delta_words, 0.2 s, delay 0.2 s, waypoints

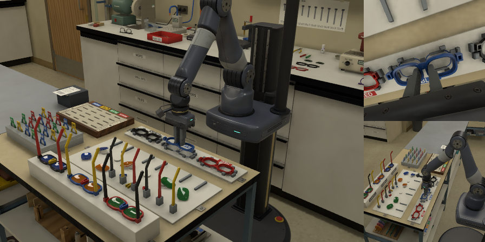R -3 687 1346, 0 100 0, -74 1 67, 18. Base. Camera 730, 0 41 91, 100 -1 0

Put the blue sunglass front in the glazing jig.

R left 1 down 17 near 1 tipleft 1 close 7 B500500500
